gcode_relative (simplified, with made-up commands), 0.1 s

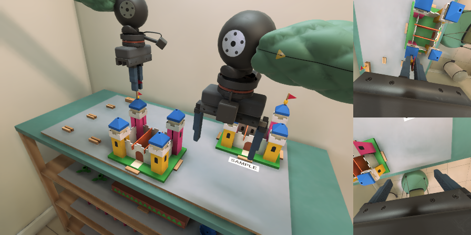R 590 -91 195, 0 0 -100, -1 -100 0, 110. L 695 221 228, -2 -3 -100, -100 -1 2, 11. Base. Camera 259 -134 441, 78 37 -51, 46 -89 5

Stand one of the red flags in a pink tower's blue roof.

T2 G91 G1 X-0.5 Y-0.1 Z-5.5 A0.0 B0.0 C0.0 S10.0
